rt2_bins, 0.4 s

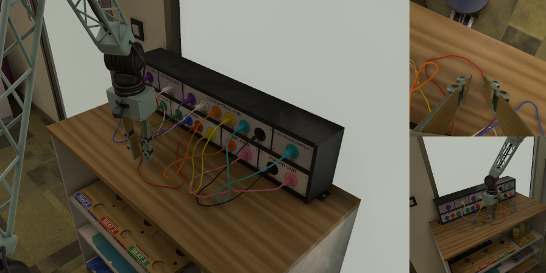R 346 -564 60, 1 -6 -100, 97 25 0, 34. Base. Camera -547 -4 817, 60 -57 -56, -69 -73 0

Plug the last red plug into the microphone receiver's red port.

0 135 90 134 118 126 124 206 128 128 128
